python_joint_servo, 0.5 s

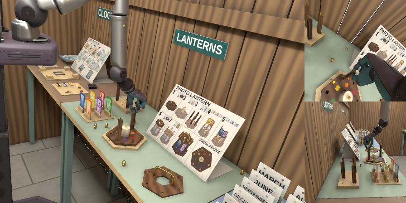R joints 19 65 -6 109 -33 -37 15, 507 -122 132, 5 3 -100, 100 1 5, 0, tips 14 35 124, 17 54 125, 6 43 71, -10 40 63, -19 36 58. Torso joints 975. Base. Camera -48 -1111 646, 51 78 -37, 86 -48 16
arm.servo_j([0.331, 1.131, -0.099, 1.908, -0.581, -0.648, 0.257])
arm.gripper.move(0.000)
arm.move_thumb(0.014, 0.035, 0.124)
arm.move_index(0.017, 0.054, 0.125)
arm.move_middle(0.006, 0.043, 0.071)
arm.move_ring(-0.010, 0.040, 0.063)
arm.move_little(-0.019, 0.036, 0.058)
torso.move(0.975)
base.move(0.000, 0.000, 0.000)

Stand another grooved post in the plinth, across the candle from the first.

arm.servo_j([0.331, 1.144, -0.100, 1.899, -0.578, -0.652, 0.253])
arm.move_thumb(0.017, 0.051, 0.119)
arm.move_index(0.019, 0.039, 0.119)
arm.move_ring(-0.009, 0.040, 0.063)
